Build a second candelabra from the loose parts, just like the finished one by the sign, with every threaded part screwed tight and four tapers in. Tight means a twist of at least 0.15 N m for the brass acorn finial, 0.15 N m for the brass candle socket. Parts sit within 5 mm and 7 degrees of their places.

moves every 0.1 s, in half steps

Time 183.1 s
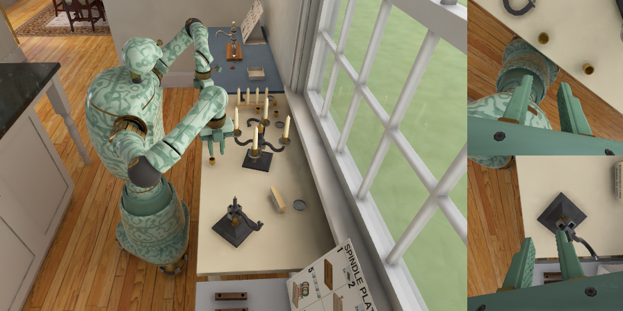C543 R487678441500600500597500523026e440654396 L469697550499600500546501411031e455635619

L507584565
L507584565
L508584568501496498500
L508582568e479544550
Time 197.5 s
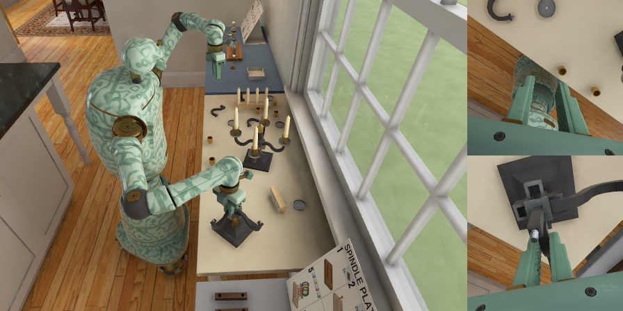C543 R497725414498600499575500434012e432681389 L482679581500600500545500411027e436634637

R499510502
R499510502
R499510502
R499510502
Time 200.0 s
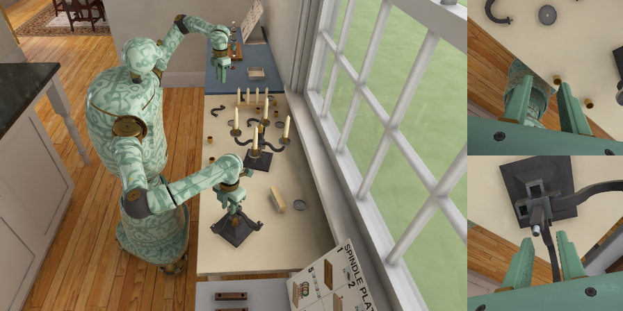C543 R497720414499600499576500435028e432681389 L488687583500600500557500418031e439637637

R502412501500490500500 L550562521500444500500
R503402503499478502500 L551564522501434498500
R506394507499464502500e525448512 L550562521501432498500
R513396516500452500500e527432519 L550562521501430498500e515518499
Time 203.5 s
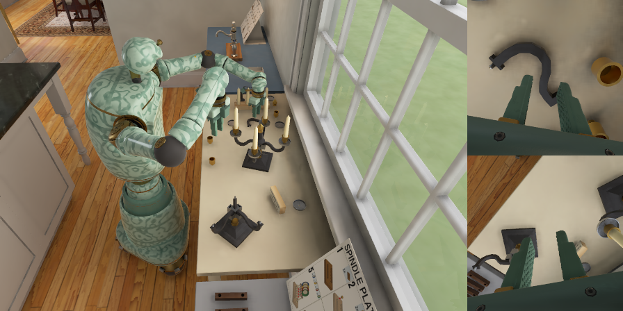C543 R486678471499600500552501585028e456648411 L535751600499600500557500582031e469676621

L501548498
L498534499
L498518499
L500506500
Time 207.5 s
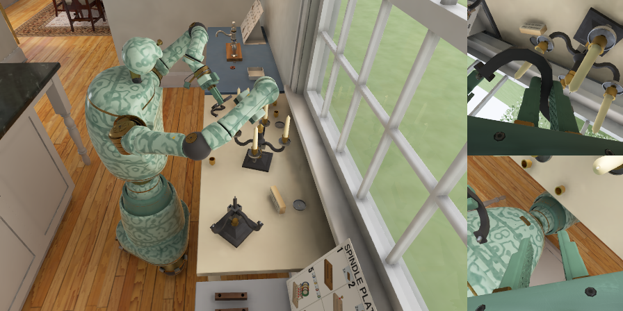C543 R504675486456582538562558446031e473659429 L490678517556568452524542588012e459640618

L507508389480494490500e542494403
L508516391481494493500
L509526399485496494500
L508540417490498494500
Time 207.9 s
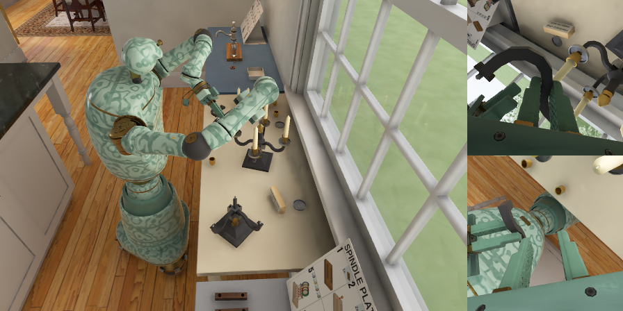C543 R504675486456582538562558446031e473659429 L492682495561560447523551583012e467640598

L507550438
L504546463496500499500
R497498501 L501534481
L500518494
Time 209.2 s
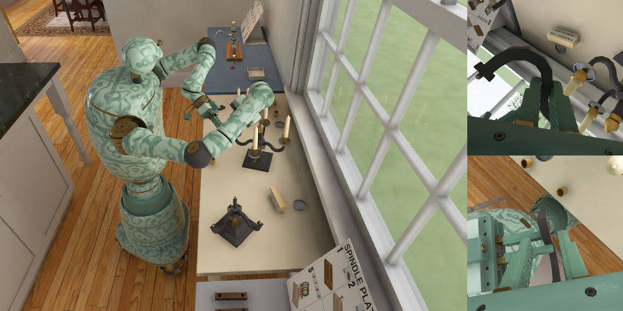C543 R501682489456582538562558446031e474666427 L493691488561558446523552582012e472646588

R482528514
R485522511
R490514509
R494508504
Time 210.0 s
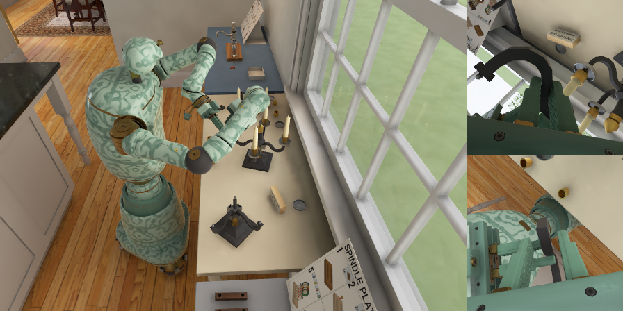C543 R498687492456582538562558446030e474672426 L493691488561558446523552582012e472646588

hold
hold
hold
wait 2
L498498499500500500514
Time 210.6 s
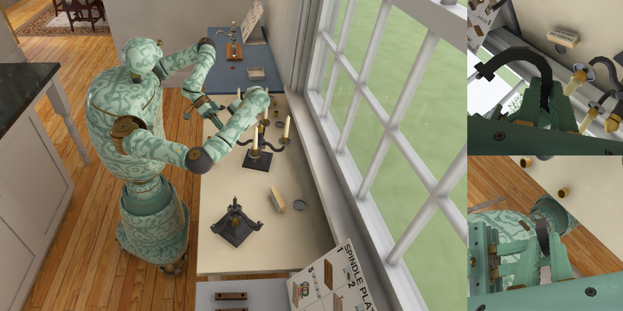C543 R498687492456582538562558447012e474672426 L493691488561558446523552582014e472646588

hold
hold
hold
L495496502
L491492507e493486506
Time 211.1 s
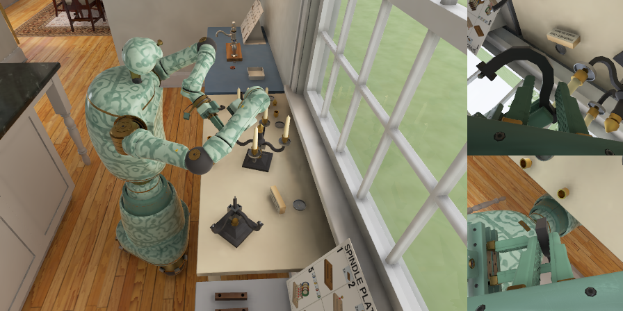C543 R498687492456582538562558447012e474672426 L492691488561558446523552582026e472646588

L481482516
L468470526
R498500495500502500500 L460462536
R498504484497504501500 L457462544
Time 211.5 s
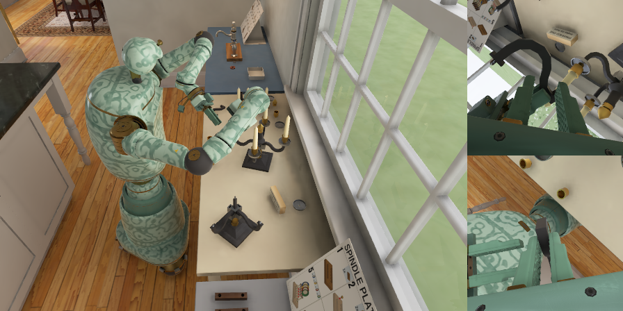C543 R498687491457582538561558446012e474672425 L486685495561558446523552582026e468641593

R497514464490512503500 L463466552502500501500
R498522445480522501500 L473472569507500505500
R498528433471536502500 L484482586515502512500
R498530426464548503500 L493492600522502519500e462496593
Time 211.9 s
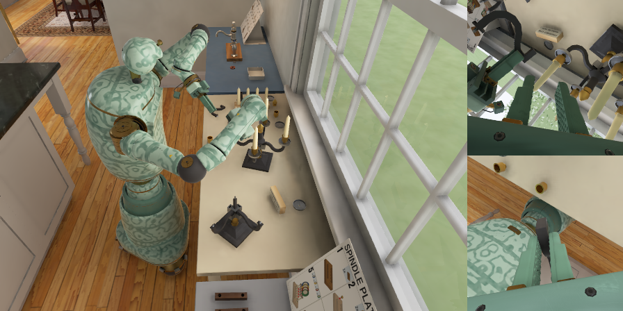C543 R498693479463587533547548426012e469673418 L481680510558565450521548585026e463638607

R499532425463554503500 L500500610529504526500e456500590
R500530423463558501500 L502502612532506529500
R500530423464560499500 L499502613533506532500
R500530423465562497500 L498500615535506533500
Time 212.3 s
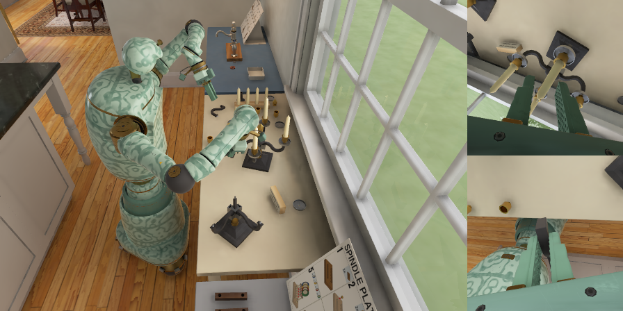C543 R498700462476594522509525404012e461674408 L481680534541584465516531594026e454639624

R500530423468562494500 L498498617534508535500
R500530423471562493500 L498498617534508535500
R499530425473562492500 L498498617534508535500
R499530425475564488500 L498498615532508534500
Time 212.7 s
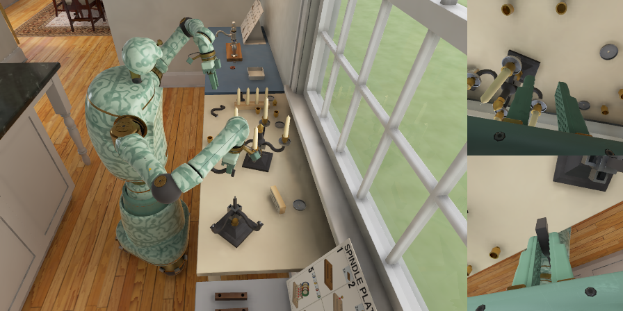C543 R498707446490599510464505407012e452676399 L481680559517597485517512598026e446639633

R499528425479558488500 L498496611529508531500
R500526427485548490500 L498496604523506524500
R498522439490534494500 L500496584517504517500e472488513
R497516458493520495500 L501496558511502511500
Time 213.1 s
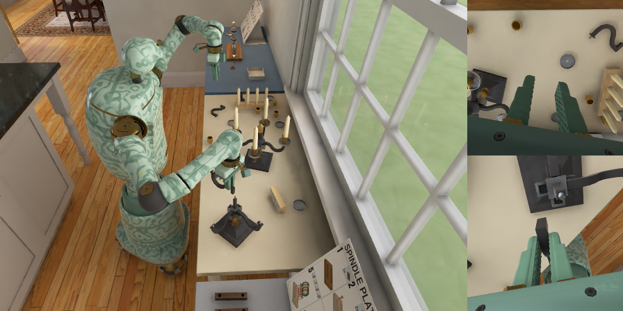C543 R498713432499600501436500423012e442678393 L481679578501600498520502598026e440637637

R499508476497510497500 L500496534
R500502489 L501498515
hold
hold
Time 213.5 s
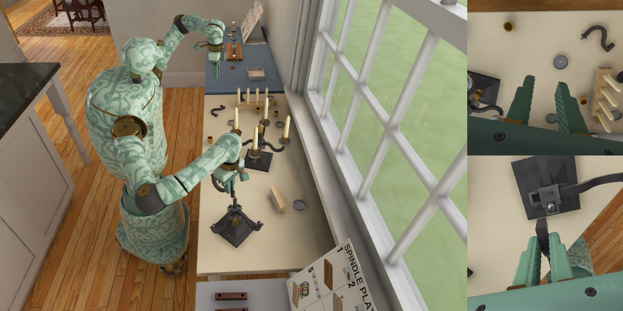C543 R498714430500600500434500425012e440679392 L482679581500600500520500598026e438637638

hold
hold
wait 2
R499496502
hold
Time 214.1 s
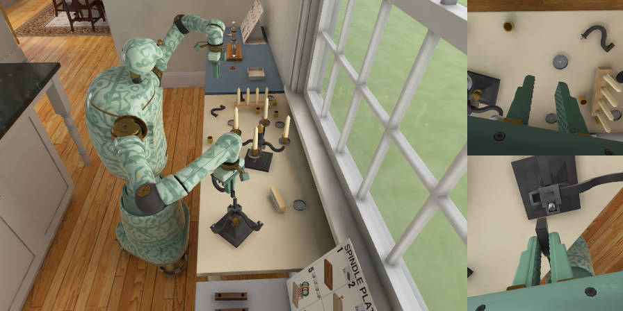C543 R498714430500600500434500425012e440679392 L482679581500600500520500598026e438637638

R497498501
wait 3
R498500499
R497504497
R498506495
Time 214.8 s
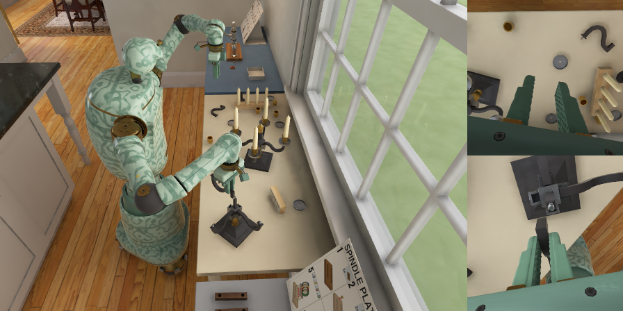C543 R498714430500600500434500424012e440679392 L482679581500600500520500598026e438637638

R498506495
R498506495501500503500
R496508494
R496508494
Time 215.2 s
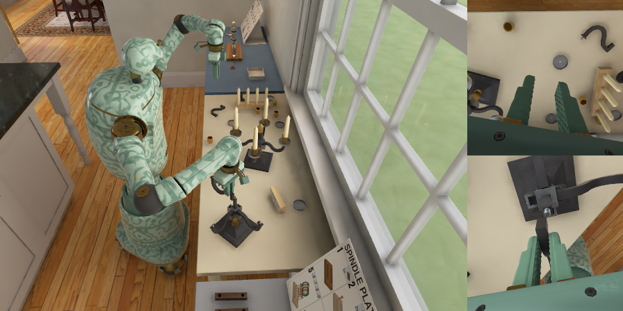C543 R497716428498600501434499424012e439679392 L482679581500600500520500598026e438637638

R495508496
R495508496
R498508495
R498508495502500501500
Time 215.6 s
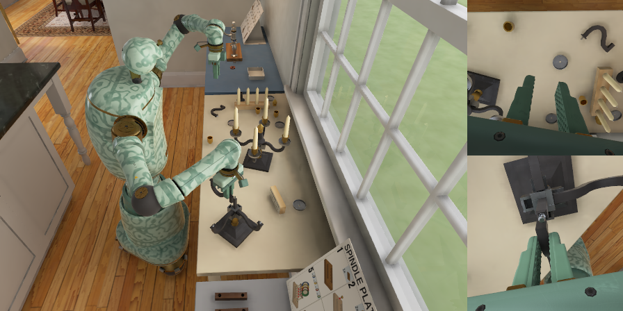C543 R497718427499600500434499424012e438680391 L482679581500600500520500598026e438637638

R496508494
R496508494
R497508497
R497508497
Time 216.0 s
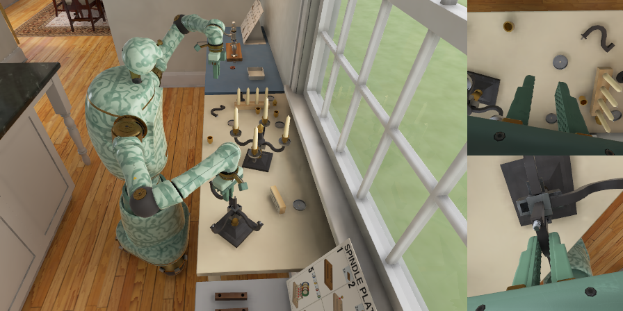C543 R496721426498600501434500424012e436681390 L482679581500600500520500598026e438637638

R498508499
R498510499
R497510501
R497508501
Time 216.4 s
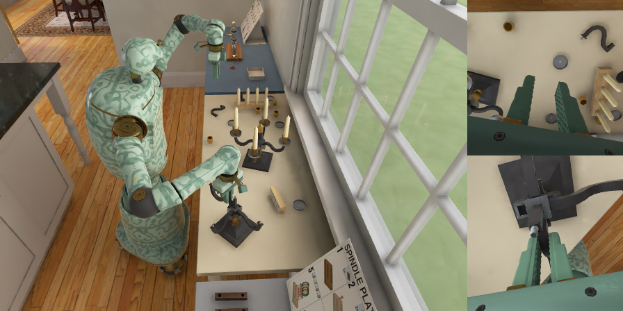C543 R496723426498600501434500425012e436681390 L482679581500600500520500598026e438637638

R499508502
R500510500
R498510499
R497510501
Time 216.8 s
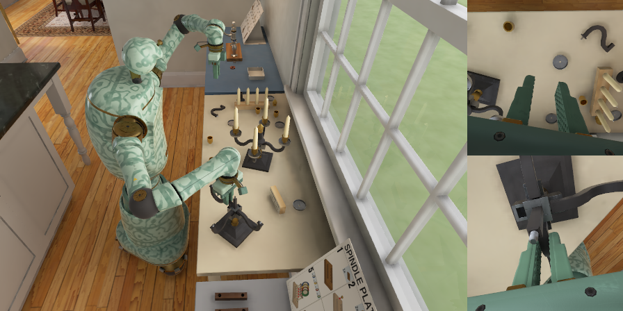C543 R496726426498600501434500424012e436682390 L482679581500600500520500598026e438637638

R497510501
R497510501
R498508499
R498508499
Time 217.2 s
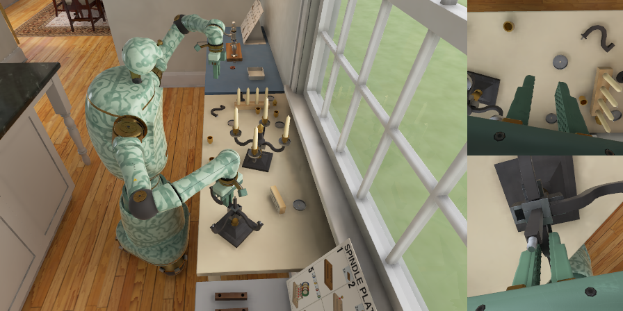C543 R496728426498600501435500424012e435683390 L482679581500600500520500598026e438637638

R498510499
R497510501
R498510499
R498512499
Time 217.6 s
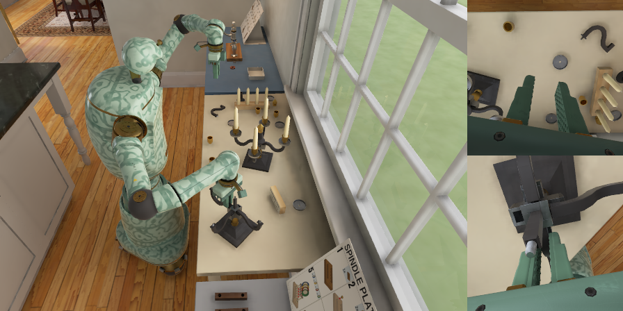C543 R496729426499600501434500424012e435683390 L482679581500600500520500598026e438637638

R498514499
R500500500
hold
hold
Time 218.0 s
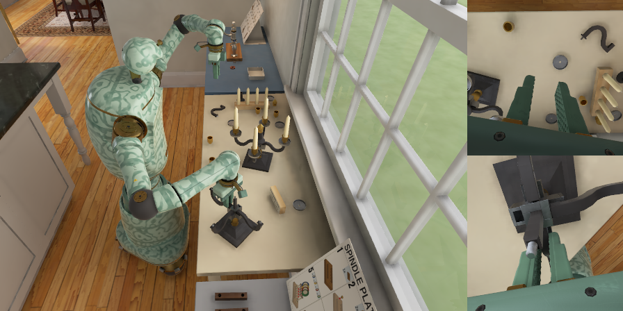C543 R496729426498600501434500424012e435683390 L482679581500600500520500598026e438637638

R498500499
hold
hold
R498500499500500500516
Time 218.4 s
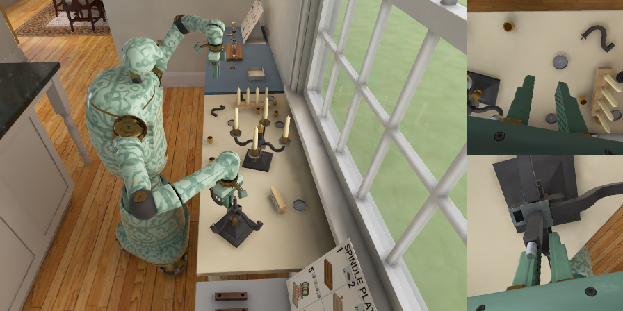C543 R496729426498600501434500424012e435683390 L482679581500600500520500598026e438637638

hold
hold
hold
R500494500 L499504504
R500486500 L498514510
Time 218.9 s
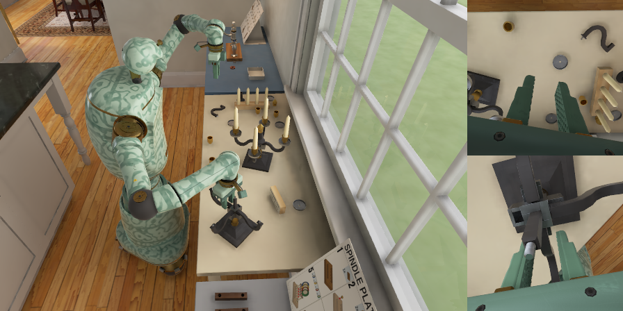C543 R496729426498600501434500424028e435683390 L482679581500600500520500598026e438637638

R500470500 L498530523500498500500
R499452502500498500500 L496548539500496500500
R495434507500492500500 L493564551500496500504
R490420513500484500500 L493576557500494500500
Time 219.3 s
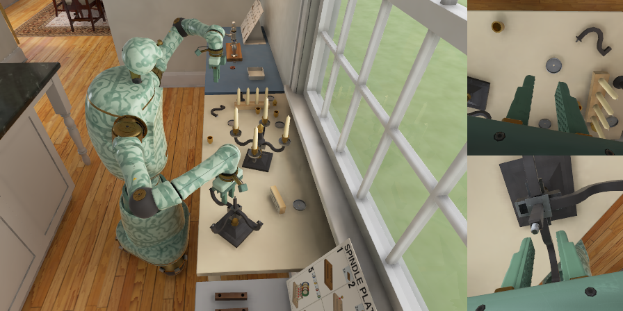C543 R496720426499600501436500423028e436681390 L481689588500600500518500598028e435644644

R486412520500470500500 L493580562500490500500
R483406528500456500500 L493582564500490500500
R478402534500444500500 L493582564500490500500
R475402537498436499500 L493582564500490500500
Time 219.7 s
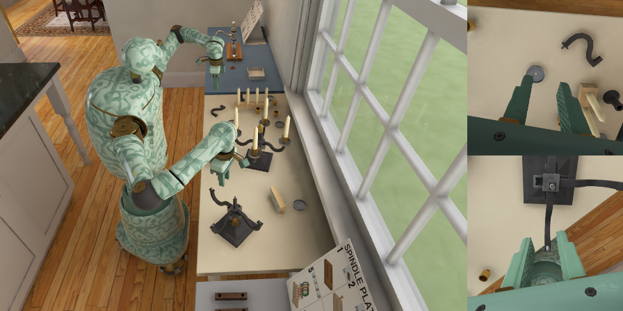C543 R492700432499600501462501408028e440673392 L480706602500600499511501599030e428656653

R476406536498438499500 L493582564502490501500
R479410533500446500500 L493582562503490499500
R482426525500458500500e492422514 L493582562501490498500
R486448518500474500500e484434509 L493582562500492500500
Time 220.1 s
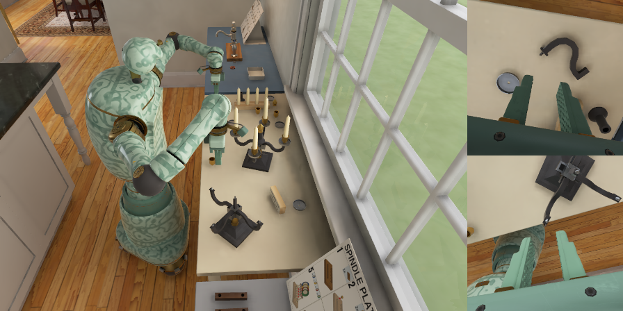C543 R488682439499600500501500400028e441659395 L479724615500600500504500600030e420667658

R491468512500488500500 L493578562500492500500
L495572556503494499500
R500498500 L497560546503496499500
L497542531
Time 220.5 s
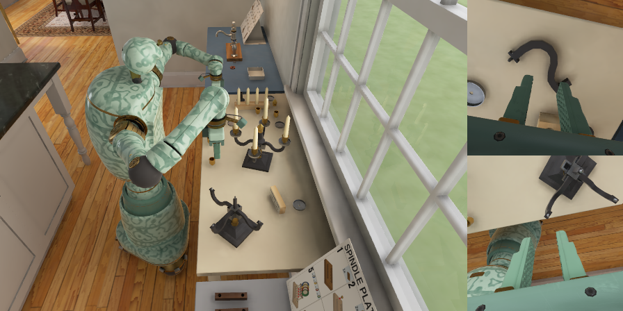C543 R487678440499600500507500400028e440654396 L478740627499600500499500600030e414673660

L497522518501498498500
L497508507
L499500502
L500498500
hold
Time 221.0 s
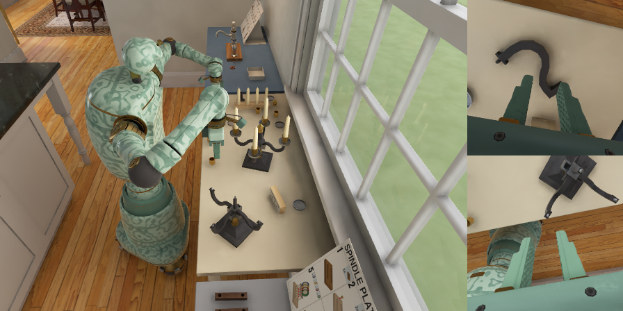C543 R487678440499600500507500400028e440654396 L478743629500600500498500600030e413675660

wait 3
R499500497
hold
R500500500
hold
L500500500
L500508500
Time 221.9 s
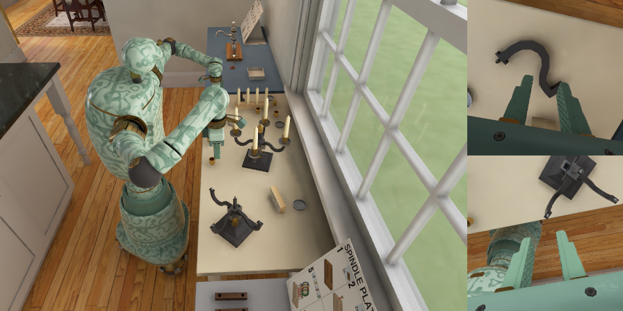C543 R487679440499600500506500400028e440655396 L478743629500600500498500600030e413675660

L500520500
L503538499
L503554499
L500558500
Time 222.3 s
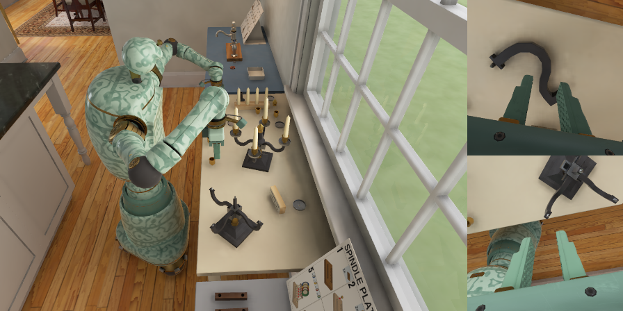C543 R487679440499600500507500400028e440655396 L479751629500600500498500600030e416675660

L500552500
L500536500
L500520500
hold
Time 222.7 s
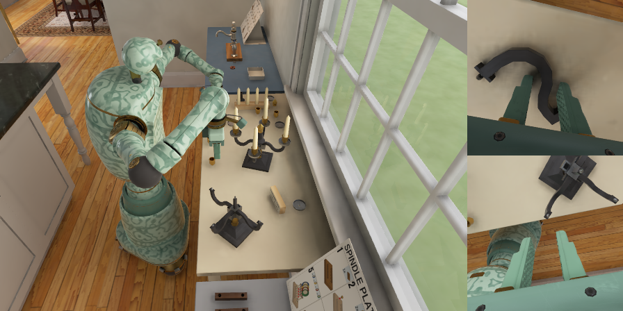C543 R487679440499600500507500400028e440655396 L479759629500600500498500600030e418676659

hold
L500500500
hold
R497500501 L500500500500500500470
R495498513
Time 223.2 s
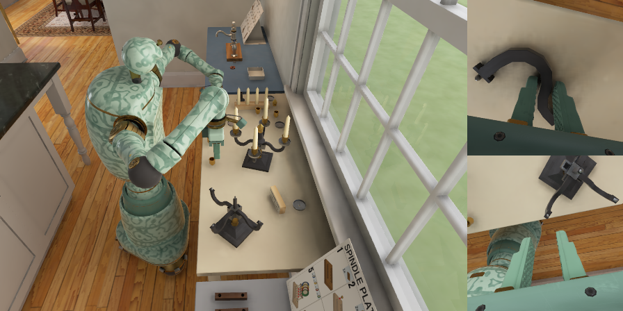C543 R487679441499600500506500400028e440655396 L479759629500600500498500600012e418677659

R494496528503502499500 L498498499
R489492556505506498500 L498490499
R482490579507512498503 L499480497
R477488598509518499500 L499464491
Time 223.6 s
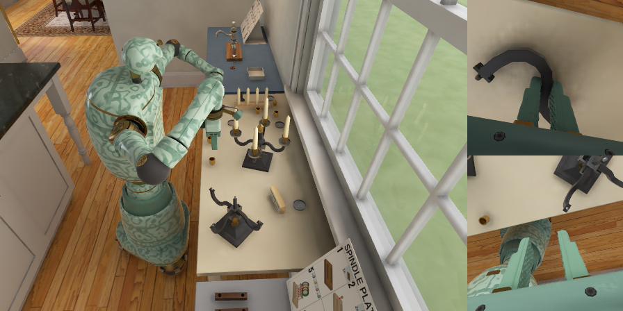C543 R484677454501600503500503400031e445654399 L479757629500600500498500600012e418676659

R475488608513522499500 L500452478497500501500
R474488610514522497500 L498446454495504502500
R474488610515522499500 L495446429490510503500
R474486612515524499500 L493448412481518505500
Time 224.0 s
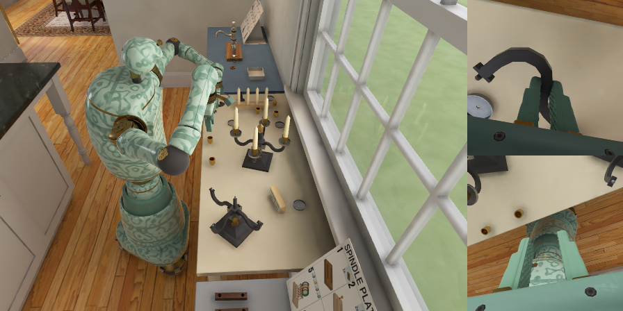C543 R480674477504599512484512402031e458655409 L478746618499600495503505600012e419674659

R476486611515524499500 L493450403472524506500
R477488605513520501500 L491452396464530505500
R478490596510516502500e554510581 L490452393460532504500
R483492573508510501500e539508565 L490450393458532503500
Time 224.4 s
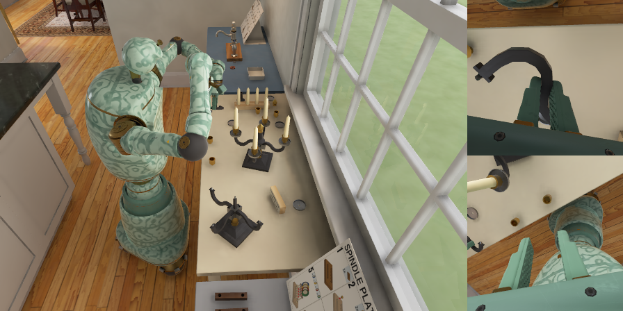C543 R475672498506598518470519406031e471656425 L476736596491595472524530592012e424672657

R488494547506506500500 L492448394457532500500
R494496521 L492446392456532498500
L492446394455530495500
L492448394455528493500e534498485
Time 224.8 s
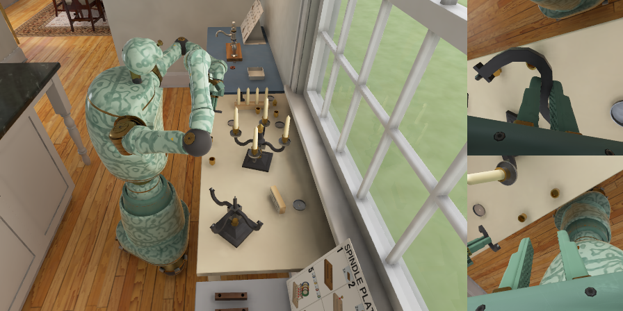C543 R474671502506598520469521407031e473656431 L474725573482583447544555571012e432672654

L491448396454528491500
L492446394452526490500
L493446396453524488500
L495444397452522486500
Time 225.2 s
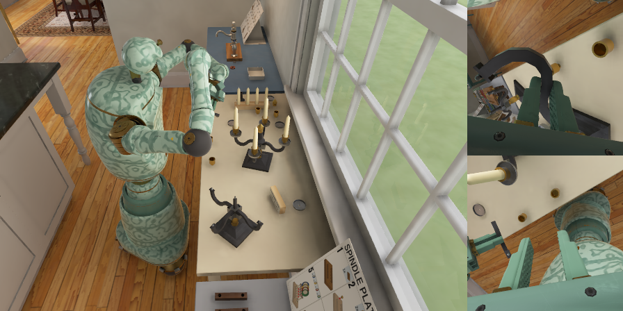C543 R474672502506598520469521407031e473656431 L472714551475564427560569540012e440673650

L493444396450518485500
L493444396450516485500
L494444399451516483500e549534461
L494444399453512482500
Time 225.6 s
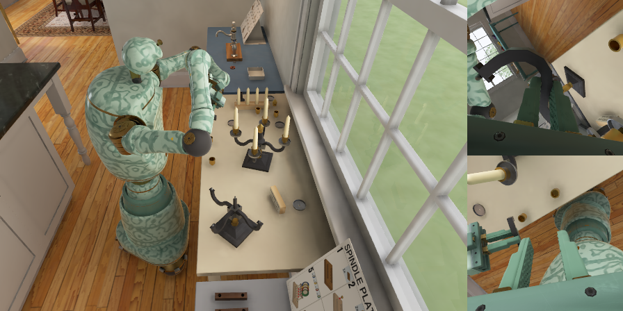C543 R474672502506598520469521407031e473656431 L470702529470539413571570507012e450679643

L494444399457508483500
L493448407466506487500
L496456417476504491500
L499468437
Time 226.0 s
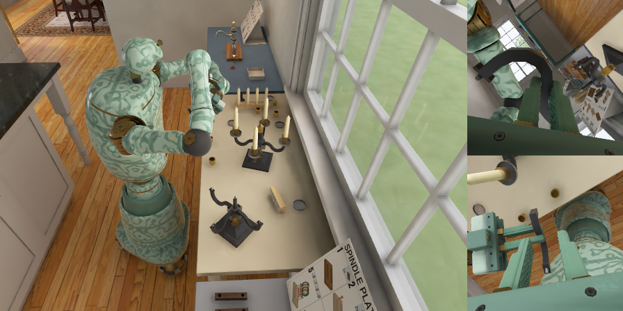C543 R474671502506598520469521407031e473656431 L469692511468522408577563489012e461685631

L499478459494500500500
L499488480
L500496496498498499500
L500498500
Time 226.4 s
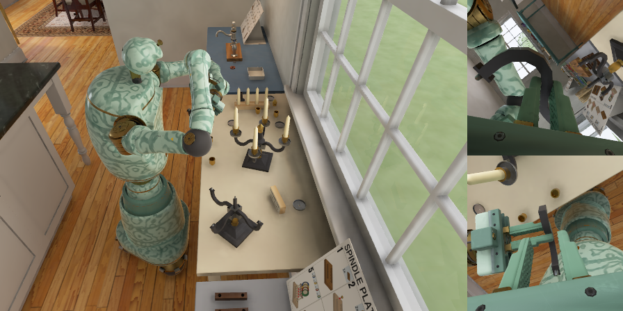C543 R474671502506598520469521407031e473656431 L469691507469521407577563489012e464685627

hold
hold
hold
R499506502
R500514504
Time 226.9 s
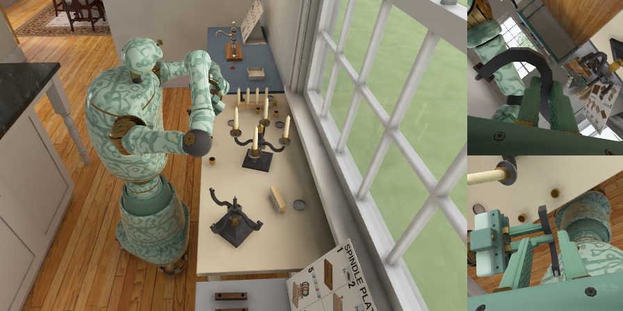C543 R475672502506598520469521407031e474657431 L469691507469521407577563489012e464685627

R502528505
R502538507
R502542507
R502542507
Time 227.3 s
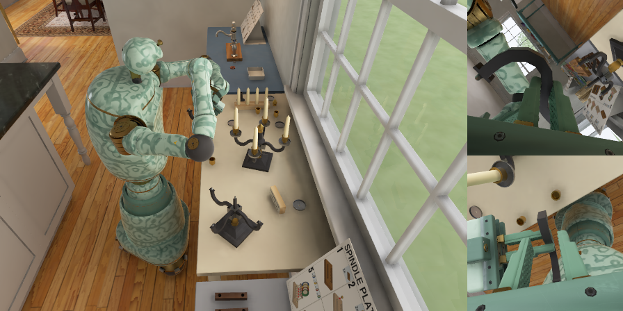C543 R475681504506598520469521407031e475662431 L469691507469521407577563489012e464685627

R502536507
R500528506
R499518504
R499510502
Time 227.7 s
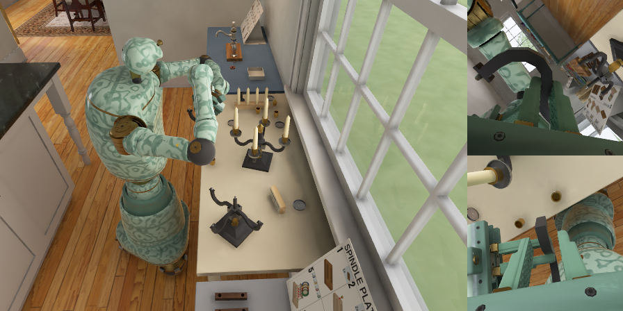C543 R476686505506598520469521407031e476666431 L469691507469521407577563489012e464685627

hold
hold
R500500500499498497469
hold
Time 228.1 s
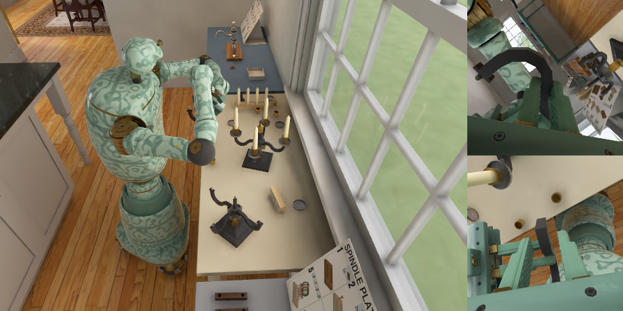C543 R476687505507598520470521407017e476667431 L469691507469521407577563489012e464685627

R497498501500500500500
hold
hold
hold
L500500500500500500514
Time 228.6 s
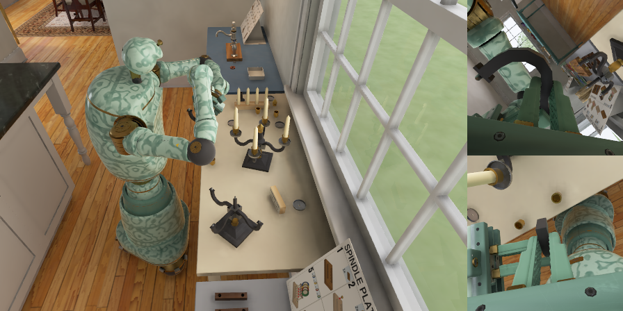C543 R476687505507598520469521407012e476666431 L469690507469521407577563488012e464685628

hold
hold
hold
L499498504
L501496513
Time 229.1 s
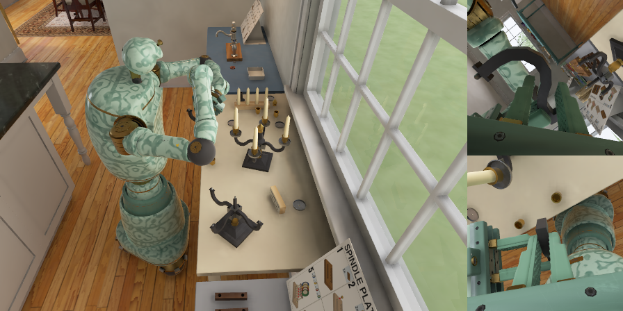C543 R476687505507598520469521407012e476667431 L469691507469521407577563489026e464685628

L508492529
L515490544
R503502493 L518486558
R507506481500504500500 L518484569
